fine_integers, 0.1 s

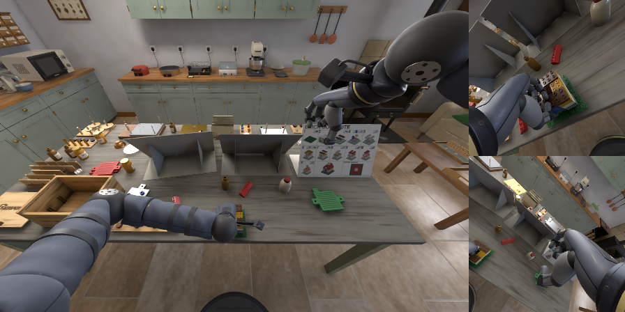R 459 -204 479, 0 0 -100, 99 13 0, 27, tips 16 18 107, 16 76 107, 7 43 74, -10 40 66, -21 39 59. L 417 13 78, 1 -1 -100, -100 -1 -1, 1, tips 17 -34 106, 19 -55 107, 6 -43 74, -10 -40 66, -21 -39 60. Base. Head 0 43. Camera 132 0 711, 73 0 -68, 0 -100 0
45929,-20363,47947,-20634,-23634,-25,2651,1591,1796,10660,1630,7587,10746,652,4307,7441,-988,4007,6596,-2107,3941,5906,41707,1252,7848,22345,-22044,176,56,1745,-3366,10594,1914,-5506,10690,609,-4339,7406,-1002,-4000,6595,-2139,-3884,5967,0,0,0,1,7507

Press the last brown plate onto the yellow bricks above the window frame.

46008,-20374,47897,-20633,-23628,-17,2680,1573,1741,10667,1625,7598,10750,653,4308,7451,-993,3997,6594,-2146,3960,5855,41500,1353,6339,22309,-22041,30,0,1745,-3666,10694,1914,-5106,10790,603,-4348,7426,-1006,-3998,6602,-2115,-3887,5976,-3,0,2,21,7506
